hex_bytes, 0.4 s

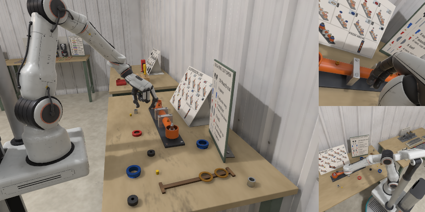R -97 427 1059, 0 100 1, 97 0 -25, 60, tips 21 25 176, 33 107 178, 9 107 178, -14 57 94, -30 56 85. Base. Camera 549, -1 38 93, 100 3 0

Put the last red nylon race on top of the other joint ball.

3357949B77FB801A048F6800800800800800800800800800800800800800800800800800800
